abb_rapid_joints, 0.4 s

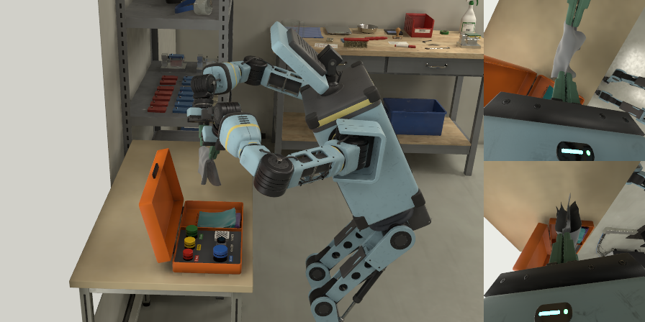R joints 133 18 -95 80 -59 68 -51, 545 29 193, -4 48 -88, -95 -30 -12, 1. L joints 120 47 -75 113 -86 77 -7, 507 131 193, 25 -41 -88, -94 -30 -12, 2. Torso joints 393. Base. Camera 379 2057 1052, 1 -91 -41, -100 -3 3
T_ROB_R: MoveAbsJ [133.3,17.9,-95.4,79.7,-58.8,68.4,-50.8], vmax, fine, tool0;
T_ROB_R: g_MoveTo 1.4;
T_ROB_L: MoveAbsJ [120.3,47.2,-74.6,113.1,-85.7,77.0,-6.8], vmax, fine, tool0;
T_ROB_L: g_MoveTo 1.7;
Set_torso [392.5];
Set_base [0.0,0.0,0.0];

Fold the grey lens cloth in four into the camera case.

T_ROB_R: MoveAbsJ [137.2,12.5,-99.0,80.8,-61.8,60.9,-37.8], vmax, fine, tool0;
T_ROB_R: g_MoveTo 0.0;
T_ROB_L: MoveAbsJ [119.6,53.3,-73.0,109.4,-80.1,78.1,-25.0], vmax, fine, tool0;
T_ROB_L: g_MoveTo 0.0;
Set_torso [390.2];
Set_base [0.1,0.2,0.0];
